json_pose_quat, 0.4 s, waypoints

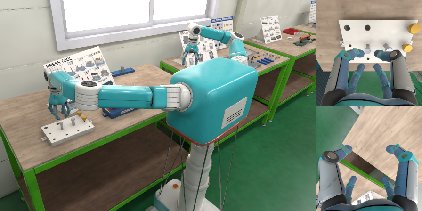R 394 -294 215, -1 -1 -100, 99 -13 -1, 94, tips 0 -53 123, 53 0 123, 0 54 123, -54 0 123. L 474 561 109, 0 0 -100, 67 -75 0, 33, tips 0 23 123, 23 0 123, 0 -23 123, -23 0 123. Base. Camera -527 927 801, 59 -61 -53, -69 -72 7
{"right": {"position": [0.394, -0.294, 0.215], "rotation": [0.001, 0.752, 0.659, -0.005], "gripper": 0.094, "thumb": [0.000, -0.053, 0.123], "index": [0.053, 0.000, 0.123], "middle": [0.000, 0.054, 0.123], "ring": [-0.054, 0.000, 0.123]}, "left": {"position": [0.474, 0.561, 0.109], "rotation": [0.000, 0.934, 0.357, 0.000], "gripper": 0.033, "thumb": [0.000, 0.023, 0.123], "index": [0.023, 0.000, 0.123], "middle": [0.000, -0.023, 0.123], "ring": [-0.023, 0.000, 0.123]}, "base": [0.000, 0.000, 0.000]}

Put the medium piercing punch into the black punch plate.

{"right": {"gripper": 0.093, "thumb": [0.000, -0.054, 0.123], "index": [0.054, 0.000, 0.123]}, "left": {"position": [0.475, 0.567, 0.064], "rotation": [0.000, 0.934, 0.357, 0.001], "gripper": 0.034, "middle": [0.000, -0.024, 0.123], "ring": [-0.024, 0.000, 0.124]}}
